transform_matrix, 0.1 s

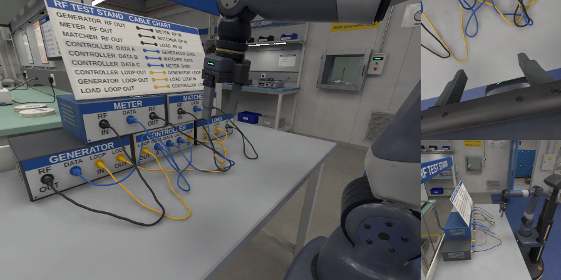R 391 49 225, 16 0 -99, 0 -100 0, 85. Base. Camera 87 426 319, 63 -71 -33, -74 -67 2
matrix: 0.987 0.000 0.163 0.391 0.000 -1.000 0.000 0.049 0.163 -0.001 -0.987 0.225; gripper: 0.085
base: 0.000 0.000 0.000

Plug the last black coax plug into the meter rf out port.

done
